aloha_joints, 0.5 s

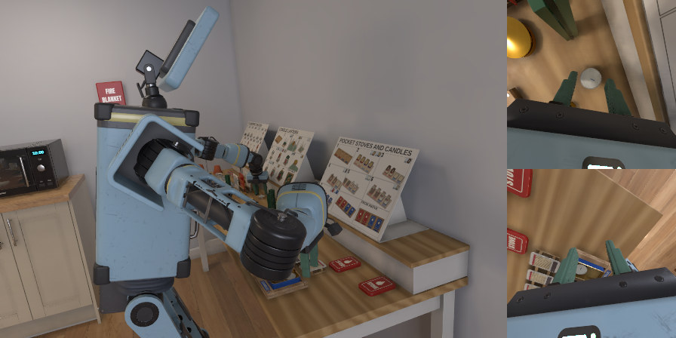R joints 60 61 -66 122 67 -89 107, 355 -286 905, 0 1 -100, -77 -64 0, 47. L joints 80 47 -94 31 89 -55 40, 548 635 840, 17 21 -96, 80 -60 0, 46. Torso joints 501. Base. Camera -12 -1021 1386, 30 93 -23, 94 -33 -10
[1.402, 0.821, -1.635, 0.534, 1.553, -0.965, 0.700, 0.42, 1.045, 1.063, -1.147, 2.131, 1.172, -1.550, 1.876, 0.42, 0.501, 0.000, 0.000, 0.000]

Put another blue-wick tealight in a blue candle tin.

[1.367, 0.771, -1.617, 0.447, 1.564, -0.939, 0.660, 0.42, 1.045, 1.064, -1.147, 2.131, 1.172, -1.550, 1.875, 0.42, 0.501, 0.000, 0.000, 0.000]
